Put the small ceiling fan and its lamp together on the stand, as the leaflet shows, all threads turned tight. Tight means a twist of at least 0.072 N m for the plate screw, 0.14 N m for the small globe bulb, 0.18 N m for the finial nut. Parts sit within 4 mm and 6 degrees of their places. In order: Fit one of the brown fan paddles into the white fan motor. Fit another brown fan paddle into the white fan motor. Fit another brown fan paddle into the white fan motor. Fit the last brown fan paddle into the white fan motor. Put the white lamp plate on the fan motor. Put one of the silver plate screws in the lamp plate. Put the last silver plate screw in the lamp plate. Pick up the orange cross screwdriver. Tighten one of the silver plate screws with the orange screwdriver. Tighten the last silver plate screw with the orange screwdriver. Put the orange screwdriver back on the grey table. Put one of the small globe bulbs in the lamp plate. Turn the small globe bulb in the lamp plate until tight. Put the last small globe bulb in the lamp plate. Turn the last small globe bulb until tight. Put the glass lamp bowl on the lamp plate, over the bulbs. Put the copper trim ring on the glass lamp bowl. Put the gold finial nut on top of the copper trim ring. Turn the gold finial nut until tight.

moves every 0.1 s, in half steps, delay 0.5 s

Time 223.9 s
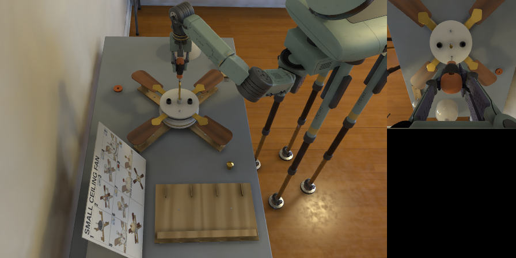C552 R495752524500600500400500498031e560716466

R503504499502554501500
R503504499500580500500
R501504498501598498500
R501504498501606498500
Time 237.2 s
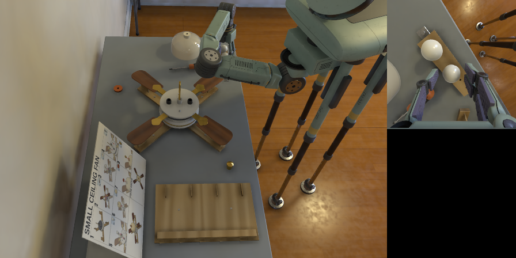C552 R552802604509599493583489445056e523744521

hold
R500498500
R500494500
R500488500
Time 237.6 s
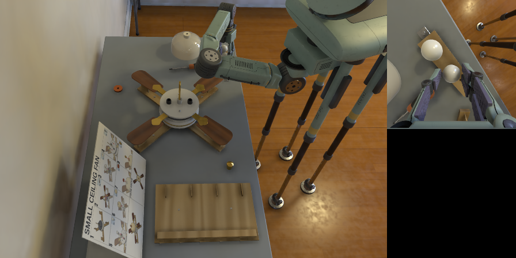C552 R552802604508599494583490445040e523744520

R500478500
R500466500
R500458500
R501456498
R500464500
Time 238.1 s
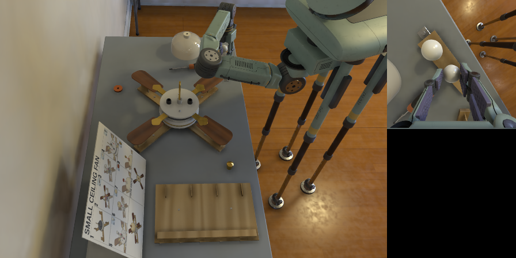C552 R552802604508599494583490445036e523743520

R500476500
hold
R500498500
hold
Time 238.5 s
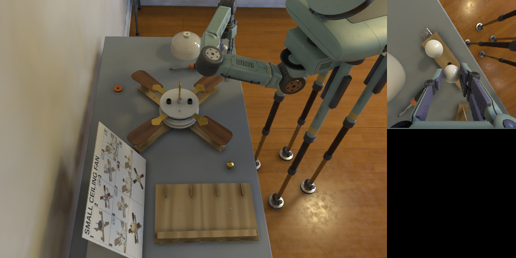C552 R552795604508599494583490445036e524740520

hold
R498496495502492501500
R494492486503482504500
R486486473506468510500
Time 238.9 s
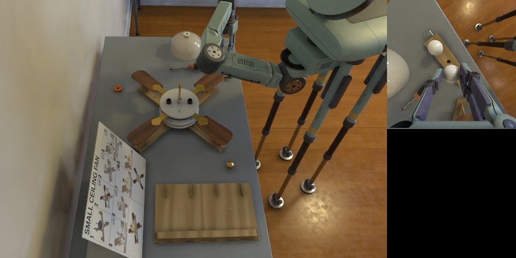C552 R552789604508599494583490445036e525738520

R482482464509454513500
R476476457513442515500
R472474448515432516500
R471470446516428517500e528488414
R473470445517428515500e524508423
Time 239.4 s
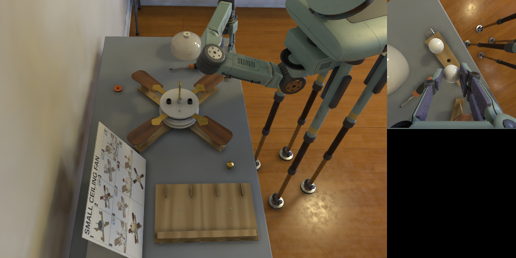C552 R551788602507600496588492452036e526735515

R471474446518428513500e529500425
R472474444519426511500e543482425
R473476445518428509500e548478428
R471476441518428509500e548486432
